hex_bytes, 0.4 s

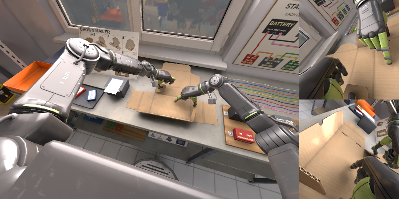R 215 581 391, -1 100 -1, -96 -1 28, 72, tips 15 -14 122, 15 104 124, 6 44 75, -10 40 67, -22 39 60. L 109 556 507, 19 98 7, -92 20 -33, 26, tips 16 -19 107, 16 -75 108, 6 -44 75, -10 -40 66, -21 -39 60. Base. Head 16 54. Camera 594, 0 81 58, 100 0 0

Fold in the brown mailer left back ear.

8008008008008008006658008008008008008008008008008008008008008008008327B790A7CC801803BBA800800800800800800800800800800800800800800800800800800800800
